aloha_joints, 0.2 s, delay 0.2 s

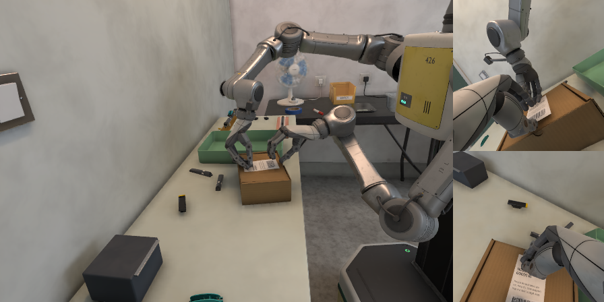R joints 101 34 -110 74 -69 48 -112, 654 23 872, -39 29 -87, 89 -12 -43, 0, tips 18 44 134, 25 55 135, 6 52 134, -12 53 130. L joints 27 10 -58 119 -40 -95 61, 557 4 886, 57 4 -82, -81 -7 -58, 26, tips 15 -27 134, 25 -69 136, 7 -69 135, -11 -68 131. Torso joints 643. Base. Camera 678 844 1257, 5 -93 -38, -100 -2 -9
[0.472, 0.174, -1.018, 2.084, -0.695, -1.651, 1.063, 0.25, 0.015, -0.027, 0.134, 0.025, -0.069, 0.136, 0.007, -0.069, 0.135, -0.011, -0.068, 0.131, 1.756, 0.589, -1.915, 1.284, -1.212, 0.835, -1.962, 0.00, 0.018, 0.044, 0.134, 0.025, 0.055, 0.135, 0.006, 0.052, 0.134, -0.012, 0.053, 0.130, 0.643, 0.000, 0.000, 0.000]

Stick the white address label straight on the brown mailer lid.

[0.439, 0.215, -1.024, 2.225, -0.707, -1.720, 1.004, 0.22, 0.015, -0.031, 0.135, 0.025, -0.071, 0.136, 0.007, -0.070, 0.136, -0.011, -0.070, 0.131, 1.752, 0.589, -1.915, 1.283, -1.213, 0.831, -1.963, 0.00, 0.018, 0.047, 0.133, 0.024, 0.053, 0.135, 0.007, 0.054, 0.135, -0.012, 0.055, 0.132, 0.643, 0.000, 0.000, 0.000]
